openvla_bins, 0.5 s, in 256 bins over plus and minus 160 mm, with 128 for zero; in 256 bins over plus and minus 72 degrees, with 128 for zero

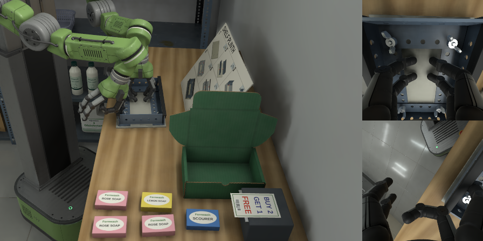R -265 -21 1222, -47 73 50, 75 2 66, 126, tips 19 -66 147, 18 81 141, -18 -22 97, -18 -65 146. L -152 -91 1372, -6 80 60, 99 -3 13, 22, tips 19 19 145, 18 -19 145, -18 -19 145, -18 18 145. Base. Camera 791, 6 -79 -61

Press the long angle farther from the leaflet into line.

152 126 132 130 128 121 234 128 128 128 128 128 128 128 128 128 128 128 128 128 128 128 128 128 128 56 128 128 128 128 128 128 128 128 128 128 128 128 128 128 128
